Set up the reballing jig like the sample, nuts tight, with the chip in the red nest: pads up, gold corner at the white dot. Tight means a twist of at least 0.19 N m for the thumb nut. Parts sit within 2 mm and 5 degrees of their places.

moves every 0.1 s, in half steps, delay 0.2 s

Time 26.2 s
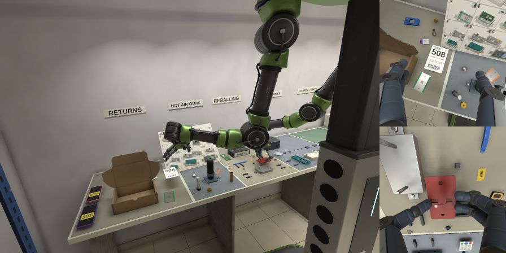C516 R620645525499600503462497593038t500473629i512528630m488527631e664555475 L476600470470580552586499551126t500575645i512426647m488426647e563561422

R524472504530464503500
R531470505532462503500
R541468508532462501500
R549464511532464499500
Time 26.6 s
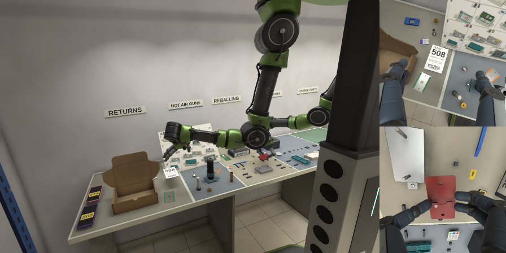C516 R623640525495599516446484583038t500473629i512528630m488527631e670559466 L476600470470580552586499551126t500575645i512426647m488426647e563561423

R560464514534464497500
R566464518534466495500
R574464519535466492500
R579464522535466490500
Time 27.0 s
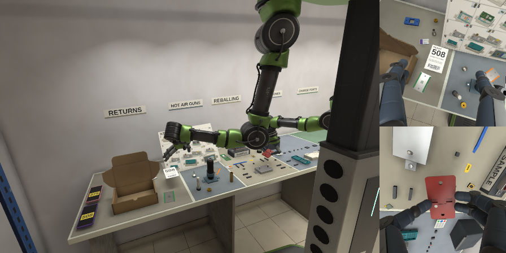C516 R630634528490594532430471565038t500473629i512528630m488527631e679562455 L476600470470580552586499551126t500575645i512426647m488426647e563561423

R585468522535466489500
R587470524535468487500
R587472524537470486500
R587472524539470486500
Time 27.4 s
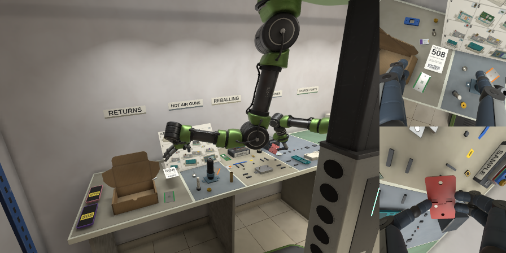C516 R643628532487587547418464544038t500473629i512528630m488527631e688562443 L476600470470580552586499551126t500575645i512426647m488426647e563561423

R582472520537472484500
R576472519535474485500
R560476514529480487500
R543482510521486492500
